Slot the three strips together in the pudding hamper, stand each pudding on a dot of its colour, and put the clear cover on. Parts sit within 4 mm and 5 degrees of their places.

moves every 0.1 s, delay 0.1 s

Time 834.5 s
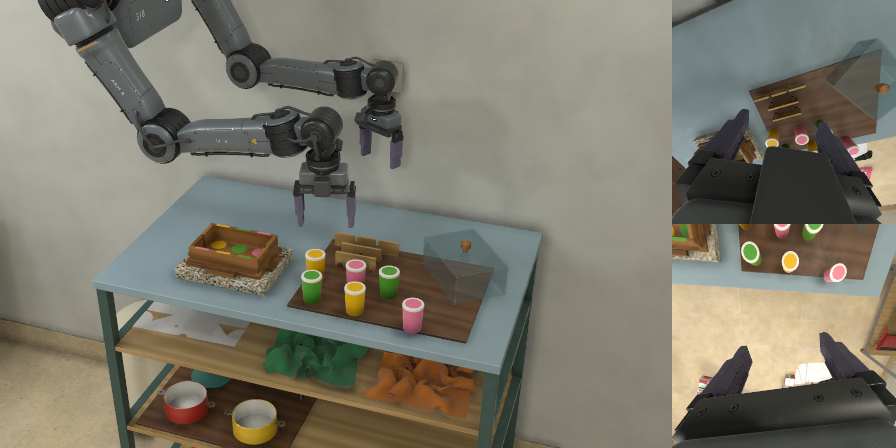C530 R489744672503600503599497490094e405707702 L523759778500600499567499426094e440710814

hold
L499500501
L494502503
L485504508500499500500
L476505513499499500500
L468505518499499501500
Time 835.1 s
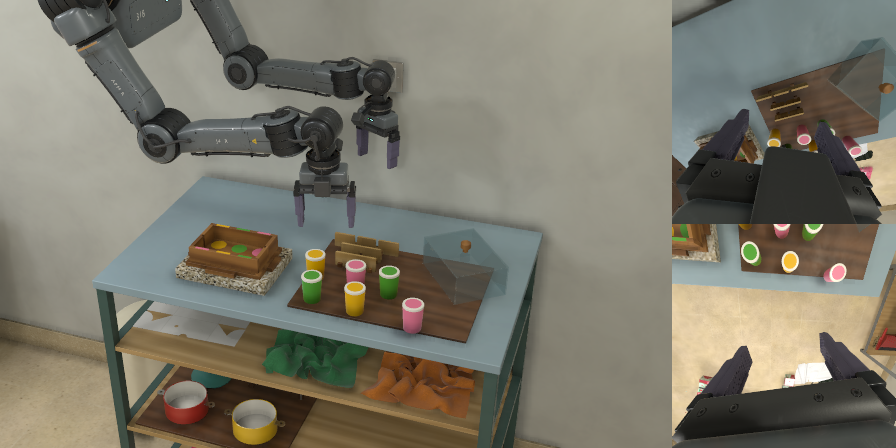C530 R490744672503600503599497490094e405707702 L520760780500600499568499426094e437712816

L463504522500498501500
L460501524500498500500e458513519
L460498524500498500500e457511517
L463497522e463507516
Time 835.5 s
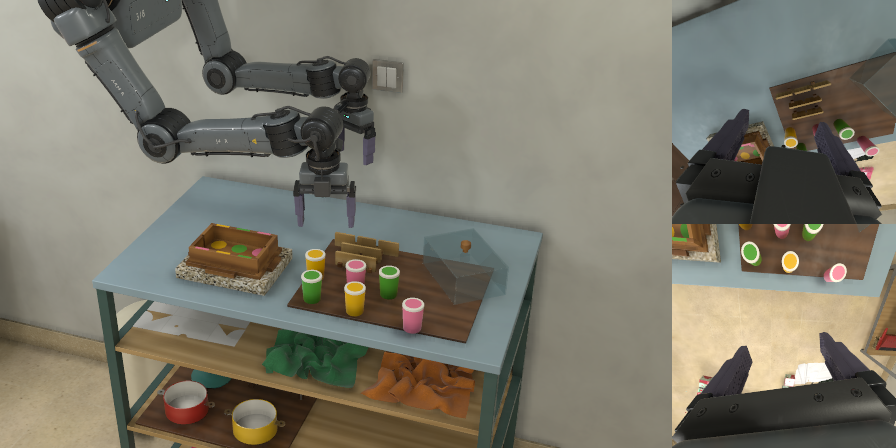C530 R490744672503600503599497490094e405707702 L504761789500600498569499428094e421718824

L470496518501499500500e470504514
L479496513e479501510
L489497507e490500505
Le498500501
